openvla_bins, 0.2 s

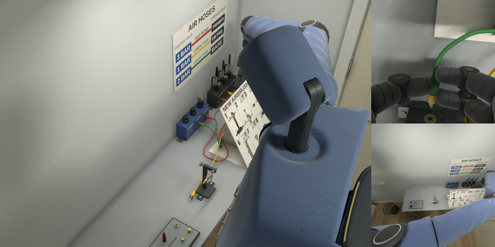R 284 -167 2153, -3 72 69, -52 58 -63, 4, tips 0 -13 159, 15 12 161, -15 14 161. Base. Camera 1391, -1 -73 -68

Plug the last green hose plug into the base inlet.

126 128 130 128 128 128 0 128 128 128 128 128 128 128 128 128 128 128 128
